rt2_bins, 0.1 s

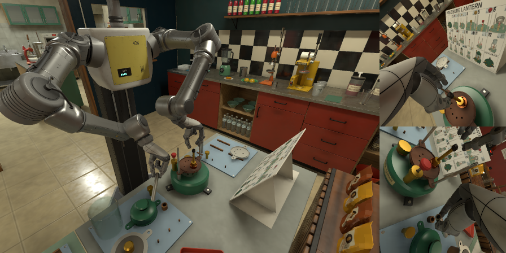R 493 -169 145, 11 -34 -93, 81 58 -11, 5, tips 16 33 135, 18 59 136, 7 49 68, -11 47 60. L 546 4 239, 0 0 -100, -25 -97 0, 29, tips 15 -27 134, 26 -73 135, 7 -73 135, -11 -44 71. Base. Camera 980 -506 700, -59 65 -48, 74 67 0

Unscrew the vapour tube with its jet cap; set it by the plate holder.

0 128 126 134 134 131 126 255 128 128 128 128 128 128 128 128 128 128 128 128 128 128 128 128 128 128 183 128 128 128 128 128 128 128 128 128 128 128 128 128 128 128
